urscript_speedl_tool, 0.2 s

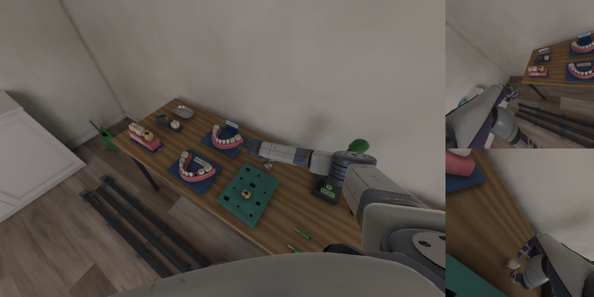R 251 695 484, 30 93 -22, 59 0 81, 16, tips 15 24 125, 15 69 126, 7 43 74, -10 40 66, -21 39 59. L -510 246 151, 0 100 0, 19 0 -98, 96, tips 15 12 123, 21 -106 124, 4 -106 125, -13 -107 122, -28 -104 102. Base. Head -11 50. Camera 744, 0 76 65, 100 0 0

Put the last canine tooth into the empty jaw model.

speedl(in_tool([0.008, -0.001, 0.026, 0.00, 0.00, 0.00]), a=5) # right
rq_move(212) # right
set_thumb([0.000, 0.000, 0.000]) # right
set_index([0.000, 0.000, 0.000]) # right
set_middle([0.000, 0.000, 0.000]) # right
set_ring([0.000, 0.000, 0.000]) # right
set_little([0.000, 0.000, 0.000]) # right
speedl(in_tool([0.000, 0.000, 0.000, 0.00, 0.00, 0.00]), a=5) # left
rq_move(0) # left
set_thumb([0.000, 0.000, 0.000]) # left
set_index([0.000, 0.000, 0.000]) # left
set_middle([0.000, 0.000, 0.000]) # left
set_ring([0.000, 0.000, 0.000]) # left
set_little([0.000, 0.000, 0.000]) # left
set_base([0.000, 0.000, 0.00])
set_head([0.00, 0.00])
